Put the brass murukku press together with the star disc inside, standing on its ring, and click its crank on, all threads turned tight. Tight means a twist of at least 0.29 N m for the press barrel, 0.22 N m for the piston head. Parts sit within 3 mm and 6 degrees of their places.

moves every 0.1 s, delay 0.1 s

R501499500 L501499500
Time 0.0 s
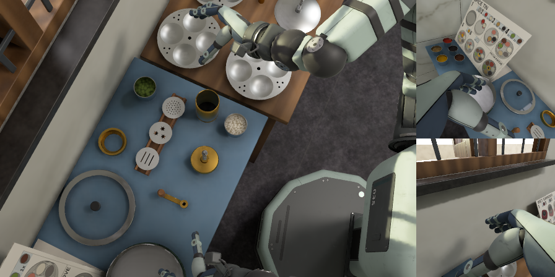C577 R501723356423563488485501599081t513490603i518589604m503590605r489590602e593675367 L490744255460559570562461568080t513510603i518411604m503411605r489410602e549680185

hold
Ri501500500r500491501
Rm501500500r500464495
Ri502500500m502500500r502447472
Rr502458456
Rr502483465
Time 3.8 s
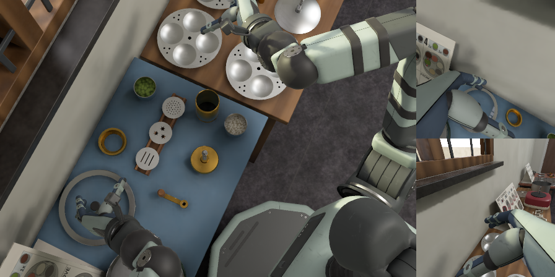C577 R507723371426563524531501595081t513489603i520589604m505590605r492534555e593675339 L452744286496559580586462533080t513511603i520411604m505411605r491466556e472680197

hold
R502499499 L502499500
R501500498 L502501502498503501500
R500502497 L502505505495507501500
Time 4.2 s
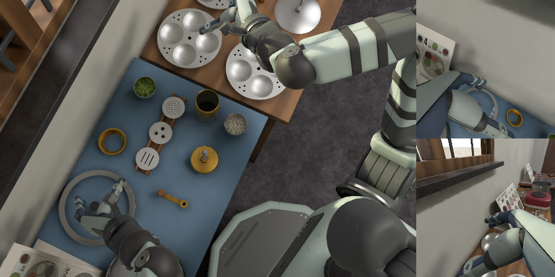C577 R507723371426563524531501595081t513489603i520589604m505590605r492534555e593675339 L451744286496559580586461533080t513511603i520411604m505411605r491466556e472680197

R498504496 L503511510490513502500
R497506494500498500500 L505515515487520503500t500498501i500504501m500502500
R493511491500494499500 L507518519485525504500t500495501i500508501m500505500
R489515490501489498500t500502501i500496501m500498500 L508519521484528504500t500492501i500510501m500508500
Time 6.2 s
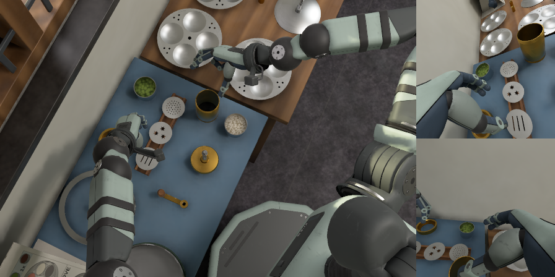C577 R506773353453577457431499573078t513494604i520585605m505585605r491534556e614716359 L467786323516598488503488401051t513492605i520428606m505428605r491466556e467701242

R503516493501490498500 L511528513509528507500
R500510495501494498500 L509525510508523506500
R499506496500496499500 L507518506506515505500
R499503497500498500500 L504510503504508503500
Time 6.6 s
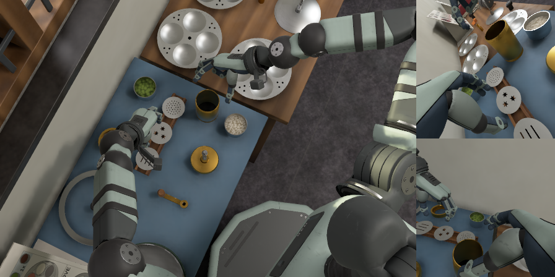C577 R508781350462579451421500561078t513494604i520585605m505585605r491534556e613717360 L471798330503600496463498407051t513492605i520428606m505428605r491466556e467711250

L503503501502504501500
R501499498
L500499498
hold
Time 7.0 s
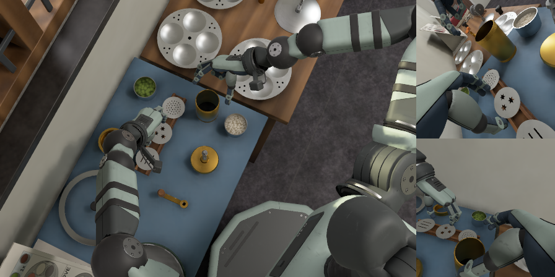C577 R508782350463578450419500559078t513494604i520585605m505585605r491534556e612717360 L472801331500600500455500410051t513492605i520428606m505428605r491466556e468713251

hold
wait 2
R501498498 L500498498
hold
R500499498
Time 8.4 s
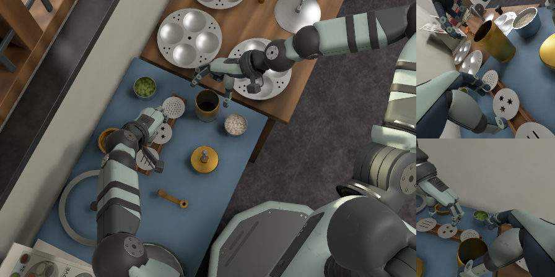C577 R507784348464579450419501559078t513494604i520585605m505585605r491534556e610717361 L473802332500600500456500410051t513492605i520428606m505428605r491466556e468713252

R497518496501500500500 L503514502
R499519497 L503515500501500500500
R500517498 L502513499
R500513499 L501510499
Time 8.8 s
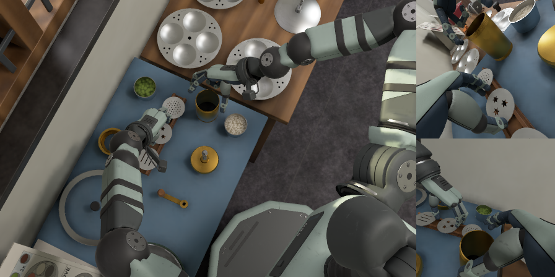C577 R505792347464579450419500559078t513494604i520585605m505585605r491534556e605719363 L475809333500600500456500410051t513492605i520428606m505428605r491466556e469717254

R500508499t500504500i500496500m500496500 L500505499
R500504498t500507500i500492500m500492500 L500503498
R500502498t500510500i500490500m500490500 L500502498
Rt500511500i500490500m500489500
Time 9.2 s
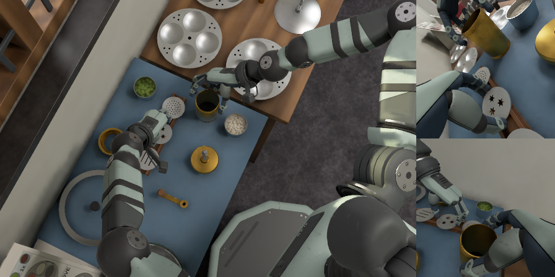C577 R505795347464579450419500559063t513501605i520577605m505577605r491534556e603720363 L475810333500600501456501410052t513493605i520428606m505428605r491466556e468720254

Rt500505500i500495500m500495500
R500499500t500501500i500499500m500500501 Lt500501500i500501500m500502501
Rt500509500i500497500m500497500r500500499 Li500504500m500505501
Rt500518499i499493500m500493499r500500497 Lm500505500
Rt501524497i499490499m500490498 Lt500496500i500501500m500501500
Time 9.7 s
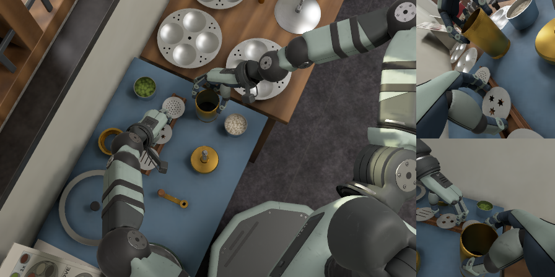C577 R505796347464579450419500559056t513504605i520573605m505573605r491534556e603721363 L475811333500600501456501410052t513494605i520429606m505430606r491466556e468720254

Rt501522498i499490500r500500497 Lt500491500i500501500m500501499r500500498
Rt501523497i499488499m500488498 Lt501490500
Rr500500498 Li500502500m500503500r500500498
Rr500500498 Li500503500m500504500r500500498
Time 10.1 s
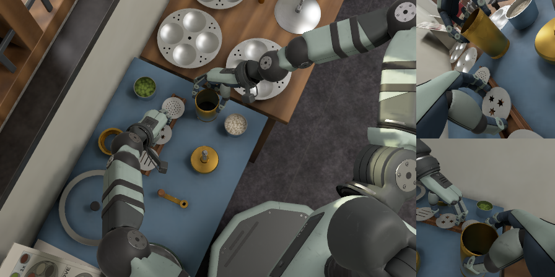C577 R505796347464579450419500559053t513506605i520572605m505572605r492534552e603721363 L474811333500600501456500410050t513493605i520430605m505430605r491466554e469720254

Rr500500498
Lt500493499i500504499m500504499
Rr500501498 Lt500493499i500505499m500505499
Lt500492499m500506499r500499499
Lt500490499i500504500
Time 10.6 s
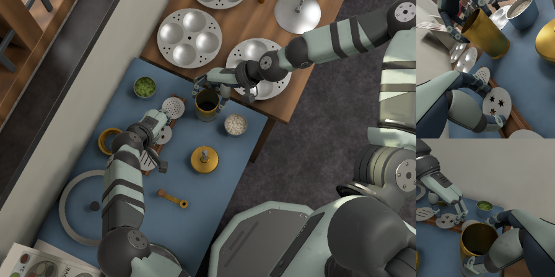C577 R505796347464579450419500559053t513506605i520571605m505572605r491535549e603721363 L474810333500600501456500410043t513489604i520434605m505432605r491466552e469720255

Rr500501498 L500501498
L500499498t500488499i499504500m500507499r500500499
L499496497500498500500t501487498i499505500m500508499r500500498
L493488496500488500500t501486498
L487480494500477500500t501485497i499506499m500509498
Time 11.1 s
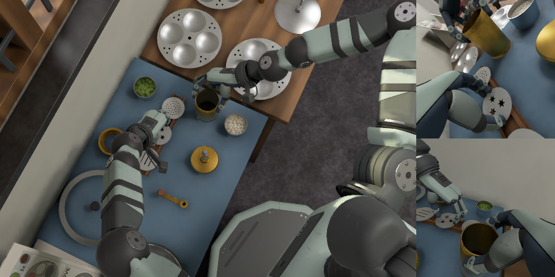C577 R505796348464579450419500559053t513506605i520571605m505572605r491536547e603721363 L474809333500600500459500409042t513488605i520434605m505432605r491465550e468719254

L480480491500470500500t501484497m500510498r500499499
L475484489500468500500t501483497i499507499r500499499e494487486
L472488488500467500500t501481497i499508499m500511497r500499499e495491488
L471492488499467500500e498494493
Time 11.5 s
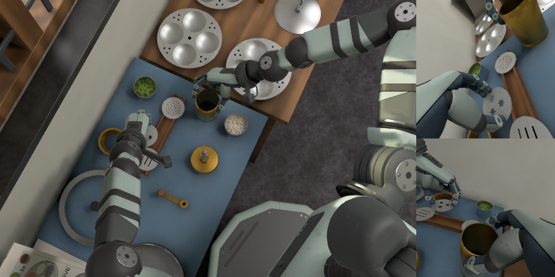C577 R505796347464579450419500559053t513506605i520571605m505572605r491536547e603721363 L464802329500600500503500400042t513488604i520434605m505432606r491464549e466711248

L471495488499467501500t502479496i499509499m499512497r500500499e500497498
L471498488500467501500
L472502489500469501500
L476506491500473500500
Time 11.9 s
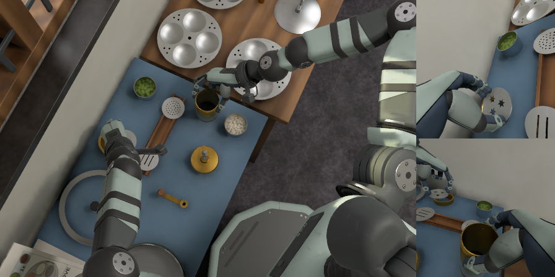C577 R505796347464579450419500559053t513506605i520571605m505572605r491536547e603721363 L451801325500600500550500413042t512488605i520434605m505432605r491464548e465709246

L485506494500481500500
L493504497500490500500
L498502498500496500500
hold
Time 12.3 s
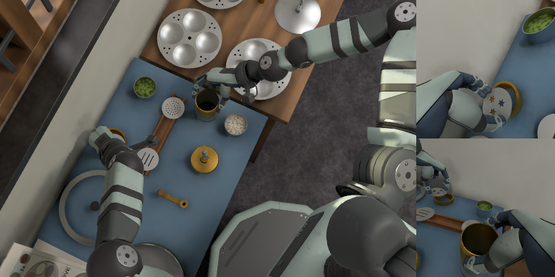C577 R505796347464579450419500559053t513506605i520571605m505572605r491536547e603721363 L445803323500600500569500428042t512488605i519434605m505432605r491464548e466712249

hold
hold
L500500500
L499500502
L497502504
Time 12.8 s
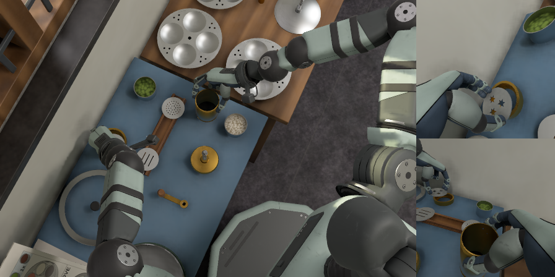C577 R505796347464579450419500559053t513506605i520571605m505572605r491536547e603721363 L445803323500600500569500428042t512488605i519434605m505432605r491464548e466712249

L496503506
L496507506
L497509506501500499500
L498509503
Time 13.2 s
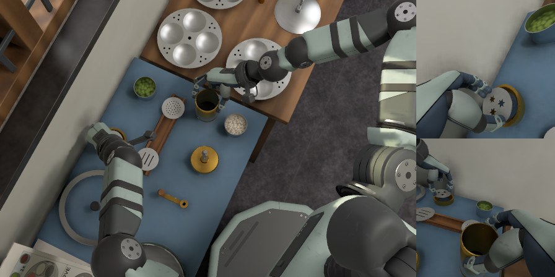C577 R505796347464579450419500559053t513506605i520571605m505572605r491536547e603721363 L444806326500600500569500428042t512488605i519434605m505432605r491464548e467715251

L499508500
L500506499
Lr500500499
Lt501485497i500505499m500508498r500500501
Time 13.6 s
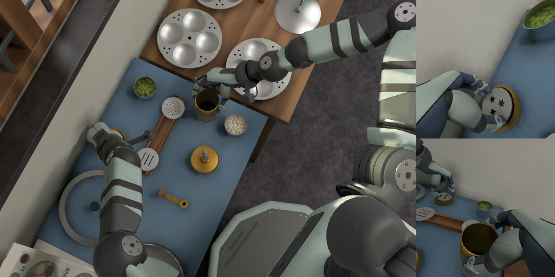C577 R505796347464579450419500559053t513506605i520571605m505572605r491536547e603721363 L443809327501600501569500428042t512488605i519435605m505432605r491464548e467718253

Lt500497500i500498500m500500499r500501504
Lt500505500i500493500m500496500r500503506
Lt500506500i500493500m500495500r500502506
Lt500506500
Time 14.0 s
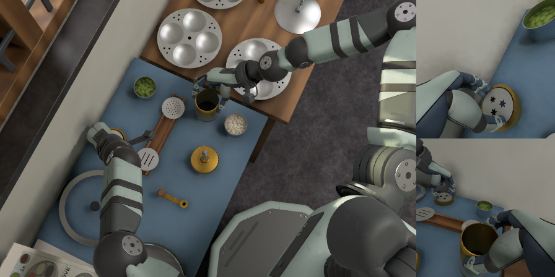C577 R505796347464579450419500559053t513506605i520571605m505572605r491536547e603721363 L443809327501600501569500428047t512490605i520430605m505430605r491466552e467718253

Lm501497500
Lt500501500m501498500
Lr500500501
Lm500500501
Lm500501500
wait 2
L500499498502499498500t500504500i500496500m500496500
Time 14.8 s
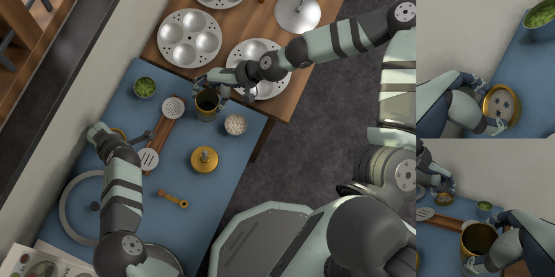C577 R505796347464579450419500559053t513506605i520571605m505572605r491536547e603721363 L443809327501600501569500428054t512494605i520427605m506427605r491467556e467718253

L500498498505497496500t500507500i500493500m500493500
L500498497510495494500t500510500i500490500m500490500
L501497496513493491500t500511499i500490500m500489500
L501497495516491489500t501509499i500493500m500490500
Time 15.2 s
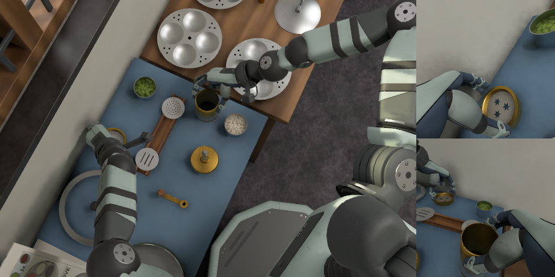C577 R505796347464579450419500559053t513506605i520571605m505572605r491536547e603721363 L443809327508599511573502432072t512503605i520418605m506419605r491467556e465718249

L500498495518490488500i500495499
L500499495519489487500t500503499
L500500495519489486500
L500500496518490487500
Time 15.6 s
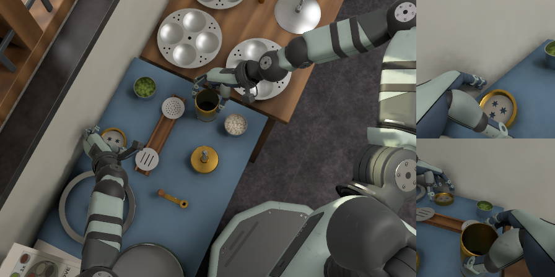C577 R505796347464579450419500559053t513506605i520571605m505572605r491536547e603721363 L444808326522590538583503445080t513510603i520411604m506411605r491467556e457723238

L499501497515492489500
L500501497511494492500e494519485
L501500498508496495500
L501501498505498497500
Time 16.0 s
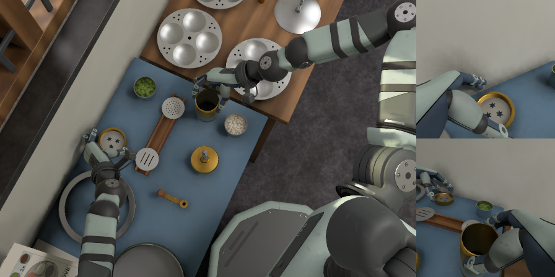C577 R505796347464579450419500559053t513506605i520571605m505572605r491536547e603721363 L444808326529576558589500455080t512511603i520411604m506411605r491467556e453730229

L500503499502499499500
L500506499
L500507499
L500507499
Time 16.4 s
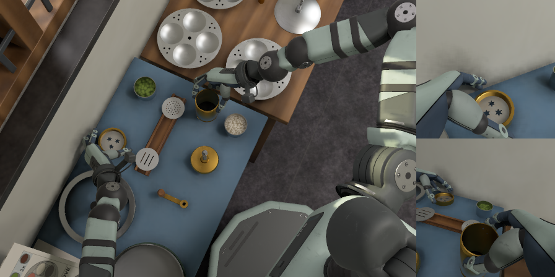C577 R505796347464579450419500559053t513506605i520571605m505572605r491536547e603721363 L444810326530574560590500456080t512511603i520411604m506411605r491467556e453733228

L501506499t500493502i500502501m499502500
L501505499t500490502i500505501m499505500
L500504499t500491501m500505500
Li500505500m500505500
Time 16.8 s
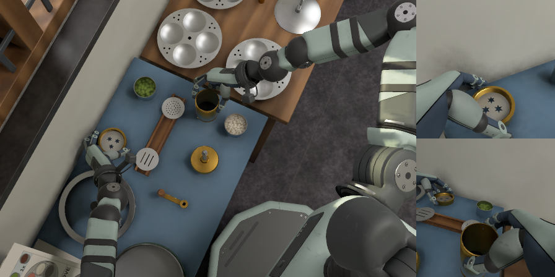C577 R505796347464579450419500559053t513506605i520571605m505572605r491536547e603721363 L443813326529574560590500456076t513503605i520415605m505413605r491467556e453735228

L501501498t500501500i500505500m500506500
Lt500502500i500504500
Li501500500m499506500
Li500499500m499506501
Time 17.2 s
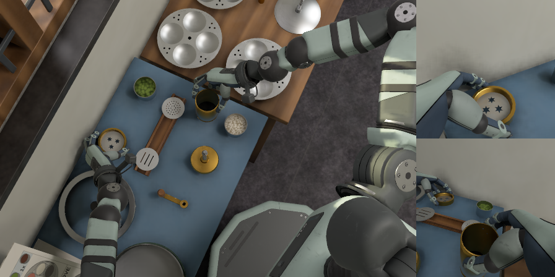C577 R505796347464579450419500559053t513506605i520571605m505572605r491536547e603721363 L443813326529574560590500456072t513503605i520420605m506417605r491467556e453735228

Lm499506501
Lm499506500
Lm499505500
Lt500492501i500504501m499503500
Lt501476501i499512501m499510500r500500498
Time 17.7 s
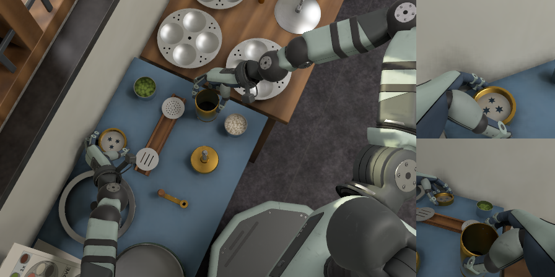C577 R505796347464579450419500559053t513506605i520571605m505572605r491536547e603721363 L443813326529574560590500456071t513504605i520419605m506421605r491467556e453735228

Rt501526496i499488499r500501500 Lt502461497i499519501m499518498
R500497499t501528495i499487499m500487498 L502500500t502459495i499520500m499522497r500500497
R499493499500499499500t501529495i499486499 L503500501t502460494i499521500
R492486497500496500500t501528495 L505500503i499521499r500500498
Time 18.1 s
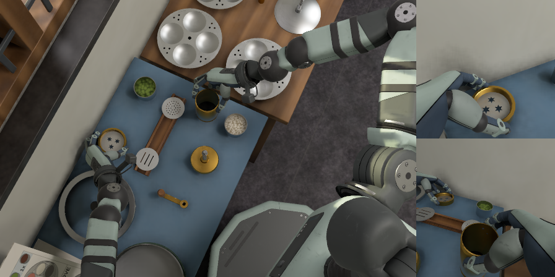C577 R505795347464579450419500559053t512506605i520571605m505572605r491536547e603721363 L444813326529574560590500456064t513499605i520421606m506421605r491467553e453735228

R483479496500492500500t502526496i498487499 L507500505r500500498
R471477495500487500500 L508500506r500500498
R461479493500484500500t503524496i499488499m500488498 L507500506
R454483492500483500500 L507500506r500499498
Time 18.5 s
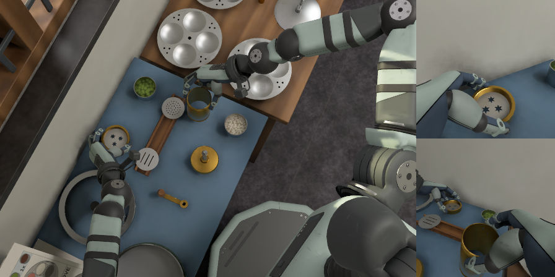C577 R498788346471579446413501549053t511507605i520572605m505572605r491537547e596716363 L446813328529574560590500456064t513498605i521421606m506421605r491466551e454735230

R453486491500483500500t504523497i499488499 L508500507
R453489491500482501500t503521497i499489499m501489498 L509500506
R452492491500482501500t503519498i499491499m501490499 L508500505t503461494i497521500m499522497r500499498
R453496490500483500500t502517498m500491499 L506501504
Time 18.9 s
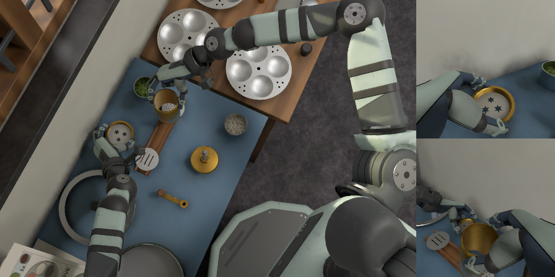C577 R478783343486579440403501524053t512506604i520572605m505572605r491537547e573712361 L449813331529574560590500456064t512498605i521422606m506421605r491466549e455735233

R454499490501484500500t502518498m500491499 L504501502
R462503492501486501500t502519498i499490500m500490499 L503501500
R472505494500489501500
R485504496500494500500t502520498
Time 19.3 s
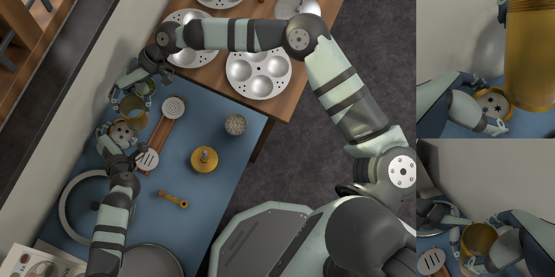C577 R458784339502579439400501497053t513506604i520572605m505573606r491537547e546722350 L450813332529574560590500456062t513498605i521424606m505421605r491465547e455736235

R495503498500497500500t502521498i499489499m500489498
R500500500t503522497i499488499
R501499500t503523497m500488498
Rt503524497 Lt503462494i497517499m500524497r500499499
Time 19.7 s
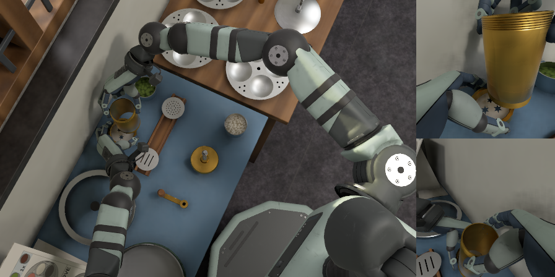C577 R455785338506579439400501492053t513506604i520572605m505572605r491537547e543725349 L450813332529574560590501456062t513498605i521424606m505421605r491465547e455736235

Rm500489498
hold
hold
R502498500t502523497
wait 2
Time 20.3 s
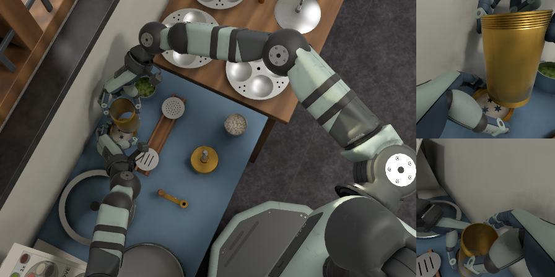C577 R455785338505579439400501493053t513506604i520572605m505572605r491537547e544725349 L450813333529574560590501456062t513498605i521424606m505421605r491464546e455736235

hold
R501498498
R499499496501500501500 Li496519499m500523496
R496500493
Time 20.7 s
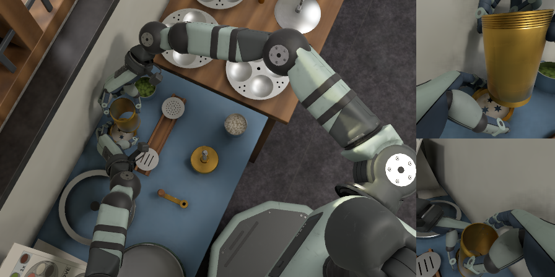C577 R455785338505579439400501493053t513506604i520572605m505572605r491537547e544725349 L450813333529574560590501456062t513498605i521424606m505421605r491464546e455736235

R494502490502500501500
R493505488503500501500
R494507488503500501500
R496508492503500501500
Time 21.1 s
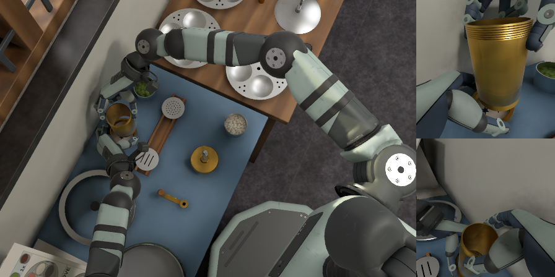C577 R452787335504581442400500493053t513506604i520572605m505572605r491537547e542725347 L450813333529574560590501456063t513498605i520423606m505421605r491464546e456736235

R499507496
R500505498
R501502499
hold
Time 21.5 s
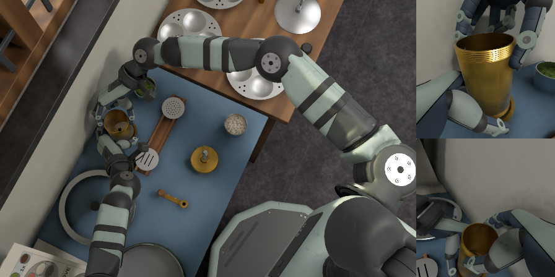C577 R451791333504583444400499493053t513506604i520572605m505572605r491537547e540726346 L450813333529574560590500456063t513498605i520423606m505422605r491464546e456736235

hold
R502500500
R502502500t501522497i498489499m501490498
R501503499500501500500
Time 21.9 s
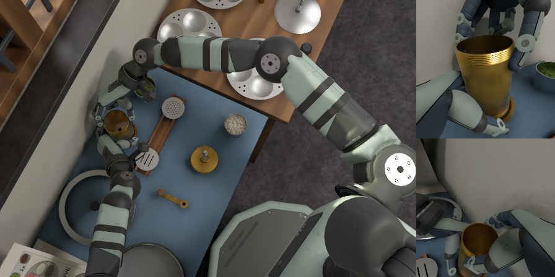C577 R451791333503583444400499493053t513506604i520572605m505572605r491537547e540726346 L450813333529574560590500456063t513498605i520423606m505422605r491464546e456736235

R501504499
R501504499
R501504500
R501503499 Li497520499m501522497
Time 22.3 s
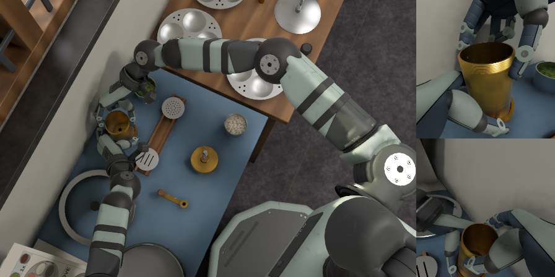C577 R451793333503582444400499493053t513506604i519571605m505572605r491537547e540728346 L450813333529574560590500456063t513498605i520423606m505422605r491464546e456736235

hold
hold
R502501500501508500500
R503501499501518500500
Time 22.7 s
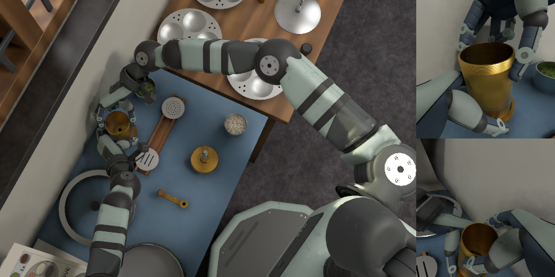C577 R451794333502583444400499494053t514505604i519571605m506571605r491537547e541727346 L450813332529574560590500456063t513498605i520423606m506422605r491464546e456736235

R504501499500529500500t500525497i499490499m500491499
R504501499500537500500e518488513
R504501498500541500500
R503501497500541500500
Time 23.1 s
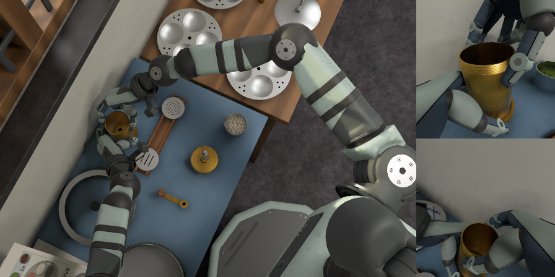C577 R451794333481583447405499532053t514505604i519571605m506571605r491537547e547721351 L450813332529574560590500456063t513498605i521423606m506422605r491464546e456736235

R502501496501541500500
R502502496501540499500t500518499i499492500m500493499
R501502496500532500500t500506500i500497500m500497500
R500501497500521501500t501500500i500501500m500501500
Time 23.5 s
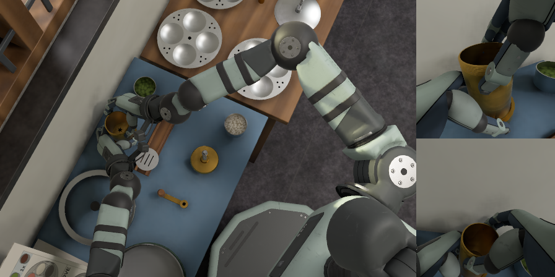C577 R451794333455583467441499580053t513505604i519571605m506572605r491537547e544718348 L450813332529574560590500456063t513498605i521423606m506422605r491464546e456736235

R500501500498502503500t501500500e501507503
R500501502496482504500t501500500i500501500m500501500
R500500505496465503500t501500500i500501500m500501500
R499499505498454501500t500498500i500503500m500503500
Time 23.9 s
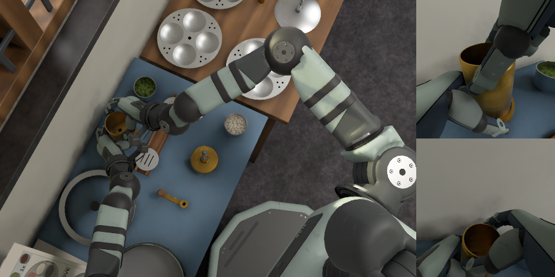C577 R451794332450580467445500583057t514503604i519572605m506573605r491537547e545719349 L450813332529574560590500456064t513499605i521423606m506422605r491464546e456736235

R497498504500450501500t499495500i500507500m500506500r500499502
R496498502500451501500t499492500i500509500m500509500r500498505
R497498500500457501500t499502500i500495500m500495500r500497508
R498498499500465500500t499502500i500495500m500495500
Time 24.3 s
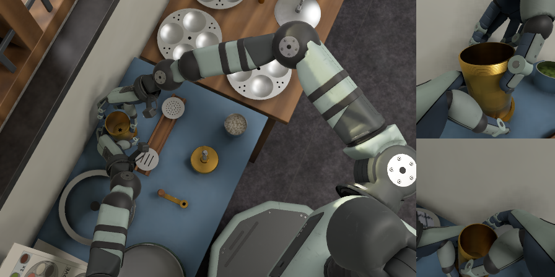C577 R450794333487579440402500522072t513496604i520580605m506580605r492535550e544726349 L450813332529574560590500456064t513499605i520422606m506422605r491464546e456736235

R500499499500477500500t500501500
R502499499i500496500m500496500
R503499500500505500500i500495500m500495500
R503499500500517500500i500495500m500495500
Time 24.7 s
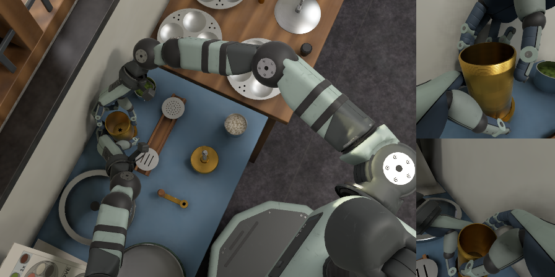C577 R450794333504579439400500494063t513498604i520573605m506573605r492533555e539731345 L450813332529574560590500456064t513499605i520422606m506422605r491464546e456736235

R504500499500528500500i500495500m500495500
R504500498500537500500i501500500m500498500e523484516
R505499498500544500500t500508501i500498500m500498499
R506500497500549500500t500516501i500495500m500494499r500501498
